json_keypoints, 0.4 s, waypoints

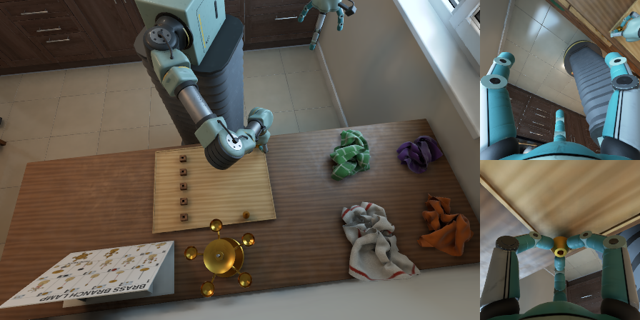R 371 -195 26, 0 4 -100, -78 62 2, 25, tips 0 -19 132, 18 10 132, -19 11 132. L 471 113 426, 0 0 -100, 0 -100 0, 142, tips 0 82 147, 71 -41 147, -71 -41 147. Base. Camera 481 -685 1010, -15 36 -92, 94 34 -2
{"right": {"points": [370.9, -199.1, 146.0, 388.8, -208.7, 25.6, 353.3, -180.5, 26.6], "thumb": [0.0, -19.2, 131.9], "index": [18.3, 9.9, 131.9], "middle": [-19.2, 10.8, 132.1]}, "left": {"points": [471.4, 112.8, 545.9, 471.2, 31.9, 425.8, 471.0, 194.0, 426.0], "thumb": [0.0, 82.0, 146.6], "index": [71.1, -41.0, 146.5], "middle": [-71.1, -41.0, 146.5]}, "base": [0.0, 0.0, 0.000]}

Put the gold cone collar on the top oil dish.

{"right": {"points": [371.8, -214.8, 220.7, 383.8, -220.1, 100.4, 359.7, -200.9, 101.1], "thumb": [0.0, -17.3, 130.7], "index": [14.0, 8.4, 129.6], "middle": [-15.2, 7.8, 130.1]}, "left": {"points": [470.9, 112.7, 546.1, 470.9, 31.9, 426.0, 470.7, 194.0, 426.3]}, "base": [-0.1, -0.1, 0.000]}
